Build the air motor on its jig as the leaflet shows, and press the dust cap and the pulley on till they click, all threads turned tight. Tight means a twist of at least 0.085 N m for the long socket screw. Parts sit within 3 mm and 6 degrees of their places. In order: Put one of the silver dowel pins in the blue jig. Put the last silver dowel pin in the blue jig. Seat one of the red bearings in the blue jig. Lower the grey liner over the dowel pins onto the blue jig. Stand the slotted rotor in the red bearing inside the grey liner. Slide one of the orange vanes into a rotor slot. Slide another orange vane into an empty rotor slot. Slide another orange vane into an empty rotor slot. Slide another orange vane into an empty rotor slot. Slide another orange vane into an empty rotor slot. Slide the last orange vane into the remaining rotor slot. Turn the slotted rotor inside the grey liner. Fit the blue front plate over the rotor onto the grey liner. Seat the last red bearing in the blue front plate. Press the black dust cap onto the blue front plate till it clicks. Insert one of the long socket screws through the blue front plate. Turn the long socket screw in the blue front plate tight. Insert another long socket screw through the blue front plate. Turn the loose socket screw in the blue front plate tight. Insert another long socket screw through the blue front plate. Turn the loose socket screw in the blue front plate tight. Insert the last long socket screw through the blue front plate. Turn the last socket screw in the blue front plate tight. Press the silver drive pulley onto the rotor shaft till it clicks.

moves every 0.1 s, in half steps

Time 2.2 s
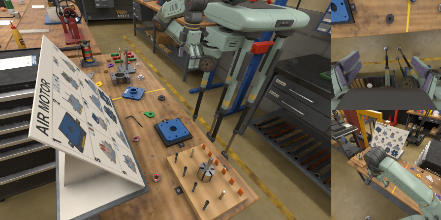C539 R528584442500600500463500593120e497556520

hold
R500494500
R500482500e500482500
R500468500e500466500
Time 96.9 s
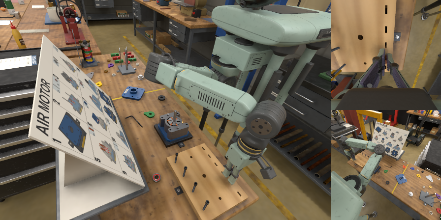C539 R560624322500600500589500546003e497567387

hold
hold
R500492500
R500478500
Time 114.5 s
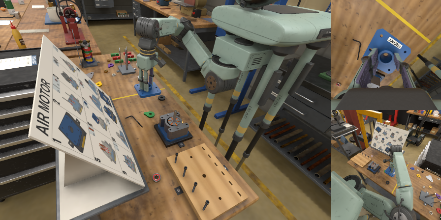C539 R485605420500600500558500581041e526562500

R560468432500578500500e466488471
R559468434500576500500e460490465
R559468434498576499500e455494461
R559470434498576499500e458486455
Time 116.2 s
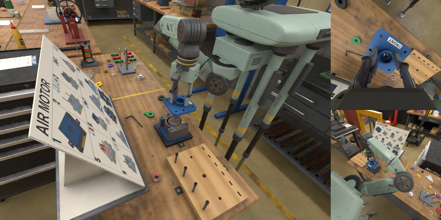C539 R519596383500600500587500450041e502555469

hold
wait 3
R493498487
R485500476
R484500471e476510469
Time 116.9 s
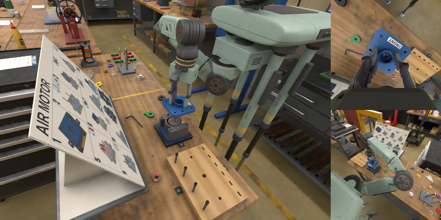C539 R517596381500600500587500450041e501555467

R486502475e468524467
R490504481e475522475
R494508490
R497510496
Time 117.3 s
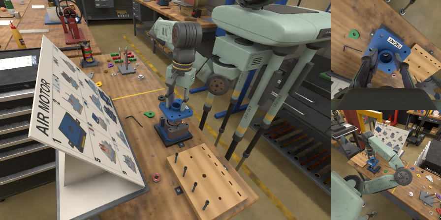C539 R515597377500600500587500450041e496558462

R500510500
hold
R500500500
hold
hold
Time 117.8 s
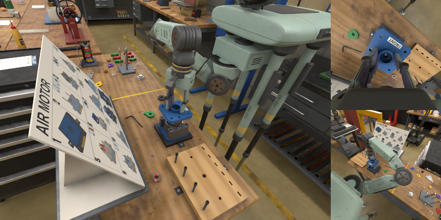C539 R515599376500600500587500450041e496559462

R502506501
R502518501
R502528501
R500532500
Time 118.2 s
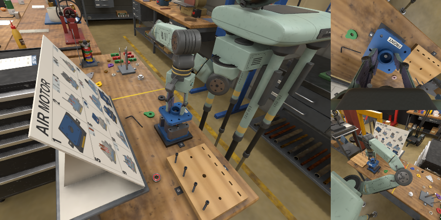C539 R515602376500600500587500450041e495560463

R500532500
R502526501
R502522501
R500516500
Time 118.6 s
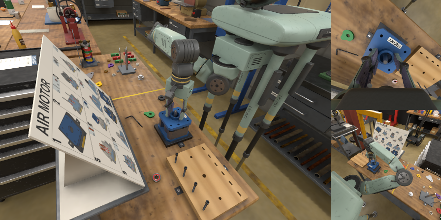C539 R515609377500600500587500450041e494563463

R500512500
R500508500
R500504500
hold
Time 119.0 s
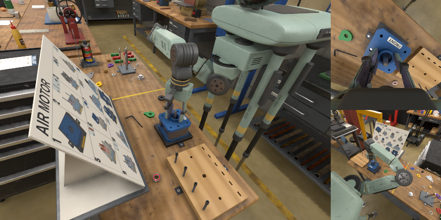C539 R515611377500600500587500450041e494563463

hold
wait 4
R500502500500502500510
R500502500500502500507
hold
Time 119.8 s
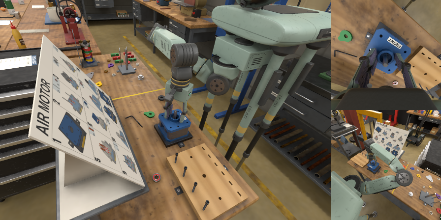C539 R515611376500600500586500449048e494563464

hold
R500492500
R500478500
R497466489500484500500
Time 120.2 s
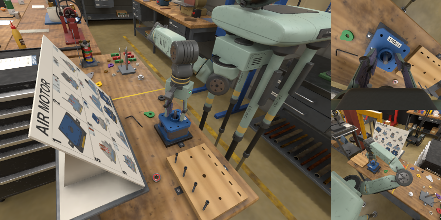C539 R515608376500600500587500450048e494563463

R493458471500458500500
R486470450500430500500
R482496436500412500500
R479516428500400500500e463538415
